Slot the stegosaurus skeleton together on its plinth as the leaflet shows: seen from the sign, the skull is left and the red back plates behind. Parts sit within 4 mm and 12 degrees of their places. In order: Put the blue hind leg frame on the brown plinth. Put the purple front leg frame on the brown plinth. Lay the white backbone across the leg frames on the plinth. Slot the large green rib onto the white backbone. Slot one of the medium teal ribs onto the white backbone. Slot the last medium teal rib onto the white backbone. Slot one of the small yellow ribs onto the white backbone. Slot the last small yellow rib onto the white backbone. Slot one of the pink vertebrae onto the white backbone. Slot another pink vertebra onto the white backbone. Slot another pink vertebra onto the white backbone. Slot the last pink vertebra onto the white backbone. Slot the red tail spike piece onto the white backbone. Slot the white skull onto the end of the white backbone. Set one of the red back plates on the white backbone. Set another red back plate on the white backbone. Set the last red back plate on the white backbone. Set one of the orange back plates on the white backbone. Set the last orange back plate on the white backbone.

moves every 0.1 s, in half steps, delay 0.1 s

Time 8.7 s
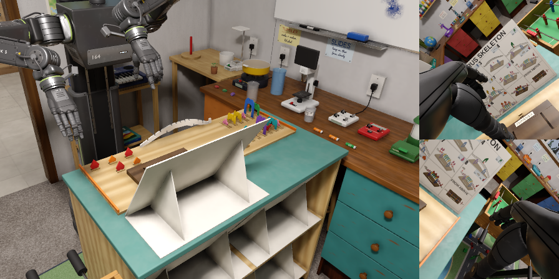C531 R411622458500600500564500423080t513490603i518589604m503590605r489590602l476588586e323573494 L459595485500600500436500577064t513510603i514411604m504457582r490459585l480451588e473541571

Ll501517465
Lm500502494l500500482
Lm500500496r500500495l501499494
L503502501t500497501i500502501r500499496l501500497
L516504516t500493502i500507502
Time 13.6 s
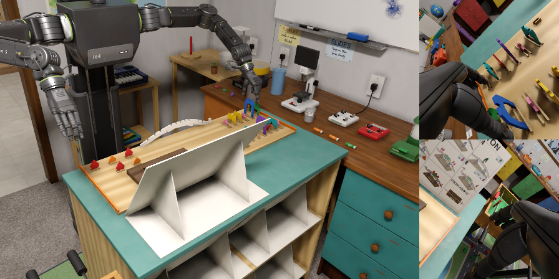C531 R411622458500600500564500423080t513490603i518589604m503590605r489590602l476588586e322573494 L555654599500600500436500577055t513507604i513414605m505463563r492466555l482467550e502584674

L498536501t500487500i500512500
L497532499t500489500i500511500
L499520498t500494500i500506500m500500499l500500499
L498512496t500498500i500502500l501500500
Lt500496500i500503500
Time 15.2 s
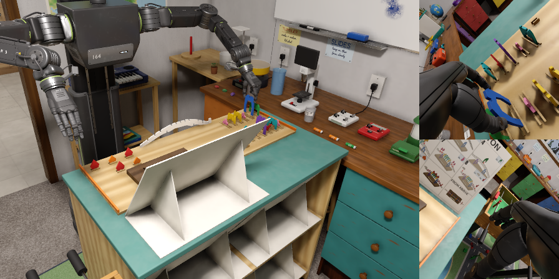C531 R411622458500600500564500423080t513490603i518589604m503590605r489590602l476588586e322573494 L554654598500600500436500577032t513491605i513430605m505463557r492465550l482466546e502584674

L432448400
L424462389
L421476384
L418484383
L419490380
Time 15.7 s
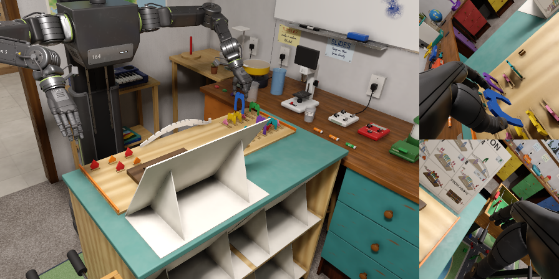C531 R411622458500600500564500423080t513490603i518589604m503590605r489590602l476588586e322573494 L538644576500600500436500577032t513491605i513430605m505463557r492465550l482466546e509581664

L417496381
L417500381
L417504381
L417508381
L417510381e517498372
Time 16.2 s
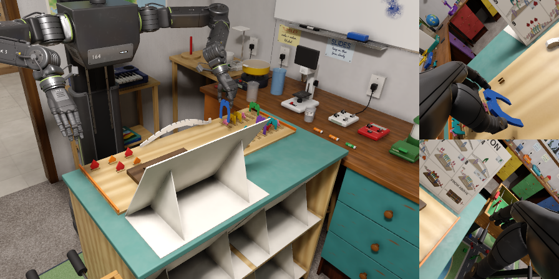C531 R411622458500600500564500423080t513490603i518589604m503590605r489590602l476588586e322573494 L523644555500600501436500577032t513491605i513430605m505463557r492465550l482466546e515579646

L417512381e509498370
L417514381e500500366
L417516381e491508371
L417518381e481514369
L418522383e472520372
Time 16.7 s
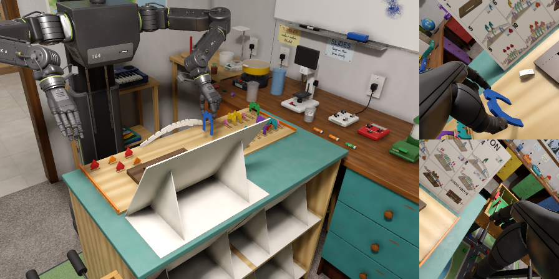C531 R411622458500600500564500423080t513490603i518589604m503590605r489590602l476588586e322573494 L506646531500600501436500577032t513491605i513430605m505463557r492465550l482466546e516578618

L418524383e462520375
L421528384t502493500m500499499r500499499l500500499e454524382
L423530387e448526387
L435532405
L449534427
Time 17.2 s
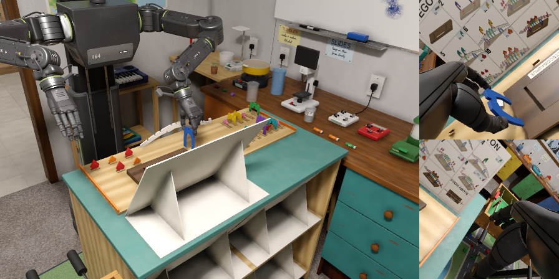C531 R411623458500600500564500423080t513490603i518589604m503590605r489590602l476588586e322574494 L488652507500600501436499577032t514491605i513430605m505462556r492465550l482466545e506584588

L471524454
Lt499493499
hold
hold
hold
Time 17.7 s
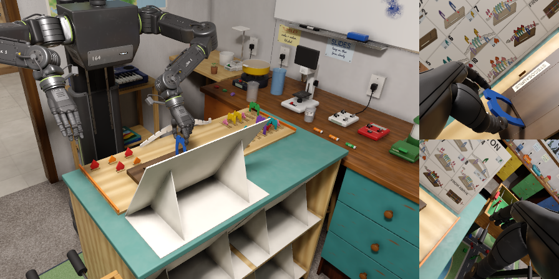C531 R411622458500600500564500423080t513490603i518589604m503590605r489590602l476588586e322574494 L484655502500600500436500577032t513491604i513430605m505462556r492465550l482466545e502586583

hold
hold
L502502499
hold
hold
hold
L501504497
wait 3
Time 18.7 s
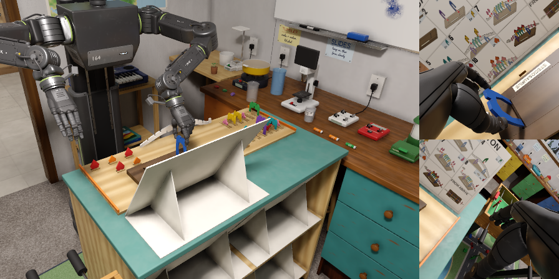C531 R411622458500600500564500423080t513490603i518589604m503590605r489590602l476588586e322574494 L485655502500600500436500577032t513491604i513430605m505462556r492465550l482466545e502587583

L499502498
L497504499
L497506499501500497500
L499508498
L500508496
L500510496500500500500
L500512496
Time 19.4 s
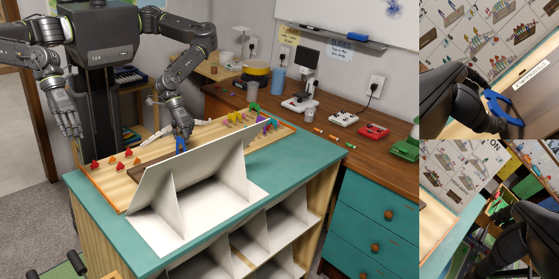C531 R411622458500600500564500423080t513490603i518589604m503590605r489590602l476588586e322574494 L485656502501600500436501577032t513491604i513430605m505462556r492465550l482466545e502587583

L499514498
L501514497
L501512497
hold
hold
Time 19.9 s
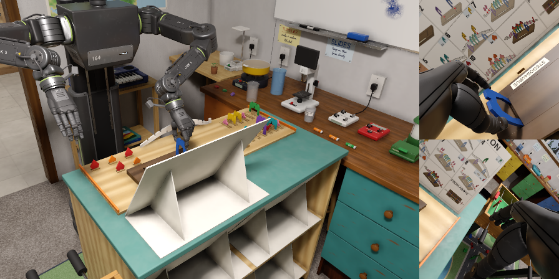C531 R411622458500600500564500423080t513490603i518589604m503590605r489590602l476588586e322574494 L485658502501600500436501577032t513491604i513430605m505462556r492465550l482466545e502589583

hold
L498502496t500495500i500505500
Lt500498500i500502500
Lt500501500i500499500
L501500497t500501500i500499500
Lt500502500i500498500
L501496497t500502500i500497500
L503480501t500506500i500494500m500500501r500500501l500500501
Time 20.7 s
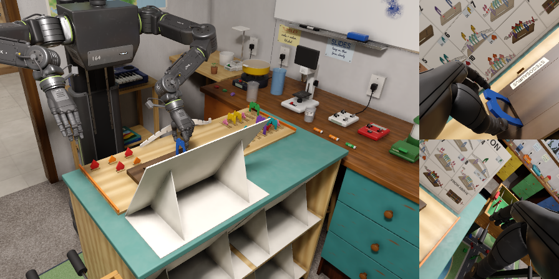C531 R411622458500600500564500423080t513490603i518589604m503590605r489590602l476588586e322574494 L485658502501600500436501577035t513493604i513428606m505462556r492465550l482466545e502588583

L510460506t500511500i500490500m500501504r500501503l500500502
L537450526t500512500i500489500r500502503l500500503
L566452546m500501504r500501504e546462573
L593464568m500500503r500501502e550466593
L606476579r500500502l500500501e551474607
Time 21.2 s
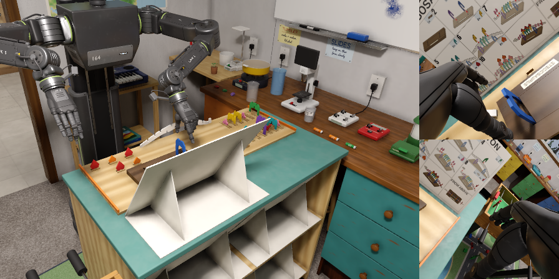C531 R411622458500600500564500423080t513490603i518589604m503590605r489590602l476588586e322574494 L491650507501600500436501577055t513507604i513416605m505464560r492466554l482466548e508583592

L612486585e546480618
L615494586r500500501l501501502e539490618
L616502588e530492614
L616504588
L616508588
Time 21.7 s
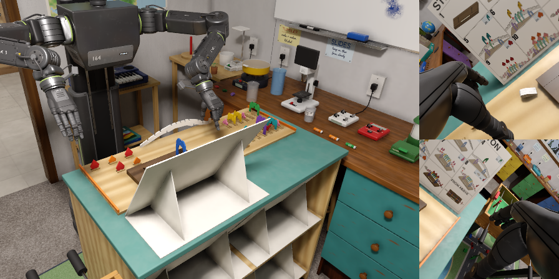C531 R411622458500600500564500423080t513490603i518589604m503590605r489590602l476588586e322574494 L514647524501600500436501577055t513507604i513416605m505463562r492466555l482467550e516580614

L616510588
L616514588501498502500
L616516588e499500587
L616518588
L616520588
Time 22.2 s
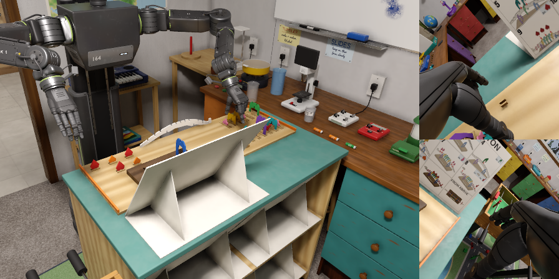C531 R411622458500600500564500423080t513490603i518589604m503590605r489590602l476588586e322574494 L536649540500600500436500577055t513507604i513416605m505463562r492466555l482467550e517581628

L615524586
L611528583
L594530569
L572532554
L542524532
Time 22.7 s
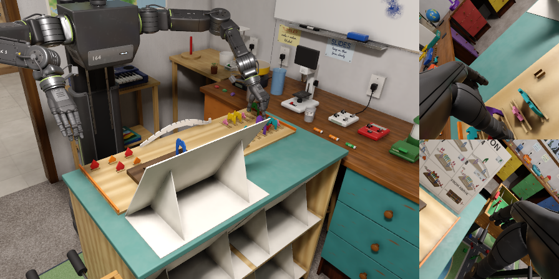C531 R411622458500600500564500423080t513490603i518589604m503590605r489590602l476588586e322574494 L559654557499600500436499577055t513507604i513416605m505463562r492466555l482467550e516583638

L519514515
hold
hold
hold
hold
hold
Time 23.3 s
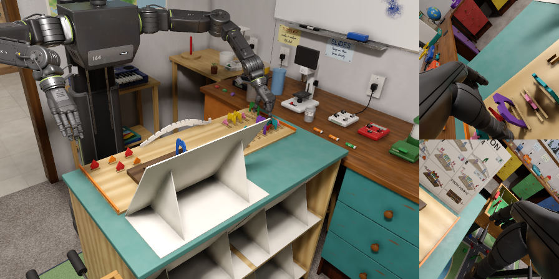C531 R411622458500600500564500423080t513490603i518589604m503590605r489590602l476588586e322574494 L564657562500600500435500576055t513507604i513416605m505463562r492466555l482467550e516585639

hold
L497500495
hold
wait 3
L499518498t500494500i500504500e501500497
L499534498t500488500i500510500
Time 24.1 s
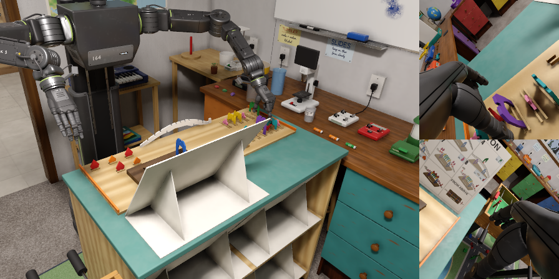C531 R411622458500600500564500423080t513490603i518589604m503590605r489590602l476588586e322574494 L564656561500600500435500576054t513507604i513416605m505463562r492466555l482467550e516584639

L499538498t500488500
L499532498t500490500i500505499
L499522498t500495500i500506499
L499514498t500496500i500503500
Lt500497500i500503500
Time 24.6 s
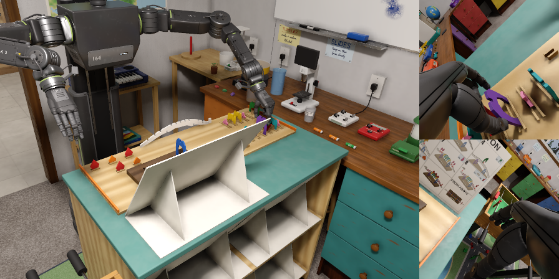C531 R411622458500600500564500423080t513490603i518589604m503590605r489590602l476588586e322574494 L564662561500600500435500576033t513492605i513429606m505463562r492466555l482467550e517586637

hold
Lt500496500i500505500m500500498r500500498l500500498
Lm500500497
Lt500495500i500506500r500500497l500500498
Lt501494500m500500497l500500498
L499496498r500500498
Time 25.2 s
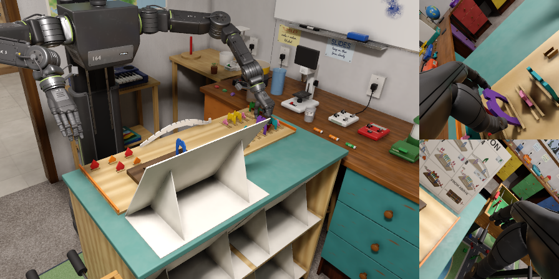C531 R411622458500600500564500423080t513490603i518589604m503590605r489590602l476588586e322574494 L564663561500600500435500576031t513491605i512430606m505463559r492467552l482467547e517586637

L496488497t500494499i501505499m500500498r500499498l500499498
L491462491i501506499m500500498
L479438482
L455420463
L434416445t500494500i500505500r500499499e498466505
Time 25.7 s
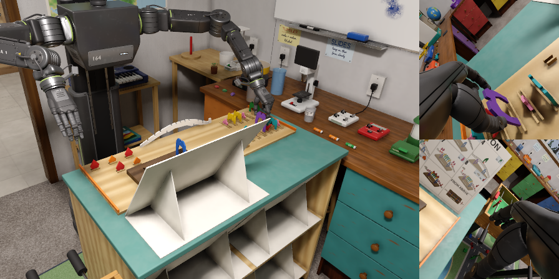C531 R411622458500600500564500423080t513490603i518589604m503590605r489590602l476588586e322574494 L562656560500600500435500576030t513490604i513431605m505463556r492466550l482466545e516584639

L414422429e501468490
L404434420t501493500i501507500e502470478
L397444415e503476464
L394454414t500495500i500506500e503478455
L392460410t500496500i500504500m500500501e502478444
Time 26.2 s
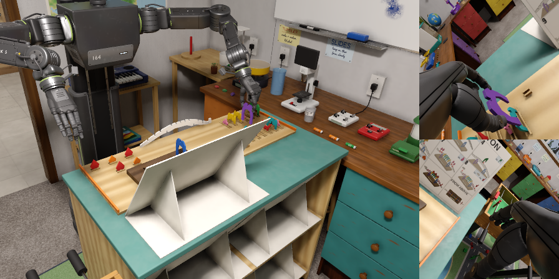C531 R411622458500600500564500423080t513490603i518589604m503590605r489590602l476588586e322574494 L542641545500600500435500576028t513489605i513432605m505463556r492465550l482466545e517577633

L390466410t500497500i500503500m500500502r500501501l500500501e500476432
L390470410t500498500i500502500r500501502
L387476409i500501500m500500502l500501502
L389480408m500500502r500500502
L389484408t500499500e483488405
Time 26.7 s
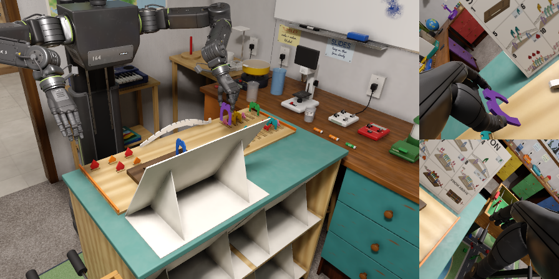C531 R411622458500600500564500423080t513490603i518589604m503590605r489590602l476588586e322574494 L519634527500600500435500576028t513489605i513432605m505463559r492466552l482467547e516573616

L387488409m500500502r500500502l501500501e476486401
L386492407i500501500e469490396
L386498407l500500501e463494397
L386504407e455502397
L386510407e447502397
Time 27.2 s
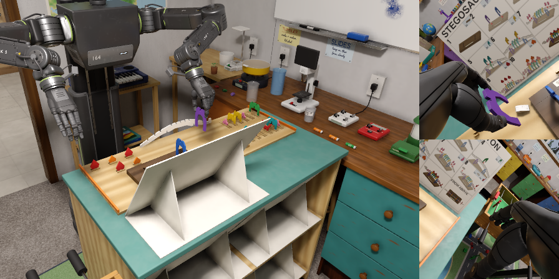C531 R411622458500600500564500423080t513490603i518589604m503590605r489590602l476588586e322574494 L496633509500600500435500576029t513489605i513432605m505463560r492466554l482467548e508572594

L387514409t501498500i500502500
L389522408
L390532410
L393546412e422536410
L398560416t499499500i500501500e416542416
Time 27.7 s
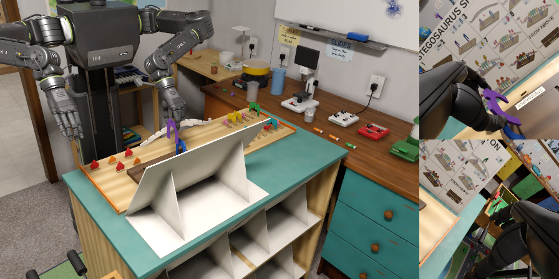C531 R411622458500600500564500423080t513490603i518589604m503590605r489590602l476588586e322574494 L474637492500600501435499576028t513489605i513432605m505463560r492466554l482467549e493576573

L410578426
L423594437e429582448
L447594456t500496500i500503500e446590468
L470584473t501494499i501506499m500500499r500500499l500500499e468584488
L488558486t501493499m500500498r499500498l500499498e486556499
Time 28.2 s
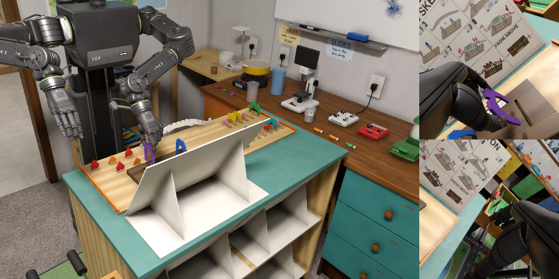C531 R411622458500600500564500423080t513490603i518589604m503590605r489590602l476588586e322574494 L459653481500600501435499576028t513489605i513432605m505463560r492466554l482467548e479590562

Lt500494499m500500497
L500514496t500496500i500504500r500500498
Li500504500
Lt500497500i500503500m500500501r500499500
Lt500494499i500506500
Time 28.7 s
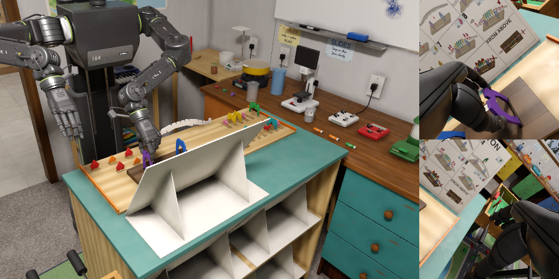C531 R411622458500600500564500423080t513490603i518589604m503590605r489590602l476588586e322574494 L458657480500600500435500576030t513490605i513431605m505463557r492466551l482466547e478595562

Lt500492499i500507500m501500500
Lm500500498r500500499l501500499
L503504496
Lr500500498
Ll500500499
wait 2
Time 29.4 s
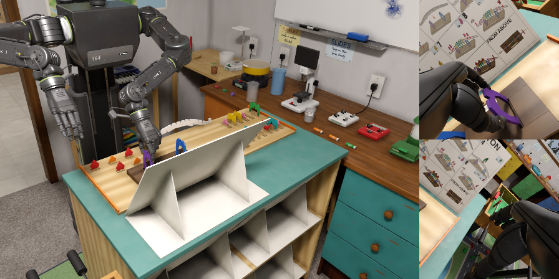C531 R411622458500600500564500423080t513490603i518589604m503590605r489590602l476588586e322574494 L459657480500600500435500576029t513489604i512431605m505463556r492465550l482466545e478595562

L499504498
L497504499
L496504500e509508509
L496504500502502499500e507516508
L497506499e507518510
L499508498e505520509
L499510498e505520509
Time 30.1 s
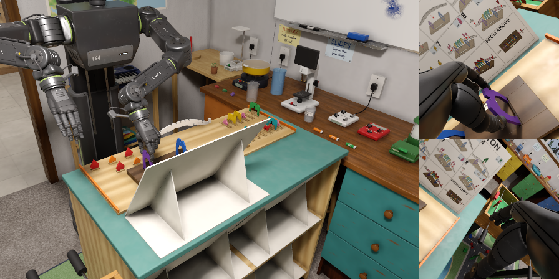C531 R411622458500600500564500423080t513490603i518589604m503590605r489590602l476588586e322574494 L458658481500600500436500577029t513489604i512431605m505463556r492465550l482466545e478597563

L499510498e505520509
L501510497e504518507
L501512497e503514505
L500514496e503508505
L498514496
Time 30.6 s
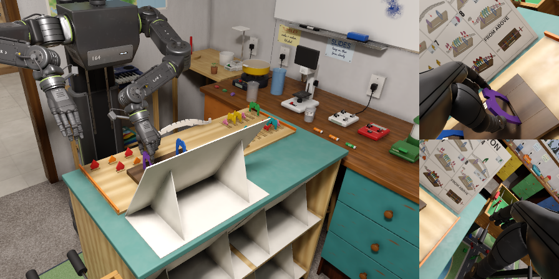C531 R411622458500600500564500423080t513490603i518589604m503590605r489590602l476588586e322574494 L458659481500600501436500577029t513489604i512431605m505463556r492465550l482466545e478601564

L498514496
hold
L501506497
hold
hold
